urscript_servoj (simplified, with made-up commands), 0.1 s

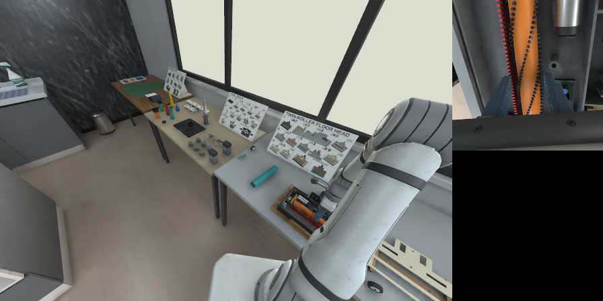R joints 35 31 123 1 39 -87, 378 -221 56, -18 14 -97, 76 -61 -22, 40. Torso joints 496. Base. Camera 8 160 735, 74 9 -66, 12 -99 0
servoj([0.6125, 0.5412, 2.1421, 0.0163, 0.6822, -1.5158])
rq_move(162)
set_torso([0.496])
set_base([0.000, 0.000, 0.0000])

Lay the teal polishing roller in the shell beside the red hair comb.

servoj([0.5858, 0.4760, 2.1263, 0.0225, 0.7515, -1.5469])
set_base([0.000, 0.000, 0.0001])
